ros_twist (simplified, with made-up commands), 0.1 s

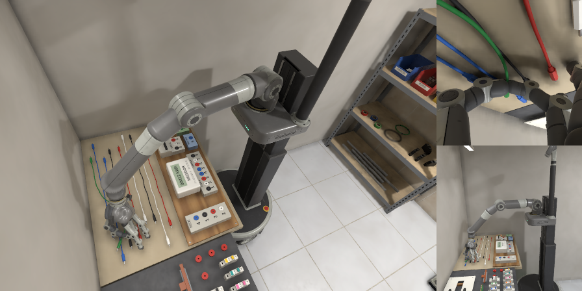R 776 221 875, 13 42 -90, -82 56 14, 0, tips 0 -13 158, 30 96 175, 0 5 162, -30 94 176. Base. Camera 661 668 1952, -34 -55 -76, -90 42 11

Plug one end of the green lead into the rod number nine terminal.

twist: {linear: {x: 0.000, y: 0.000, z: 0.000}, angular: {x: 0.00, y: 0.00, z: 0.00}}
gripper: {position: 0.000}
thumb: {thumb_x: 0.000, thumb_y: -0.010, thumb_z: 0.005}
index: {index_x: 0.000, index_y: 0.014, index_z: -0.004}
middle: {middle_x: 0.000, middle_y: 0.015, middle_z: 0.005}
ring: {ring_x: 0.000, ring_y: 0.022, ring_z: -0.008}
cmd_vel: {linear: {x: 0.000, y: 0.000}, angular: {z: 0.00}}
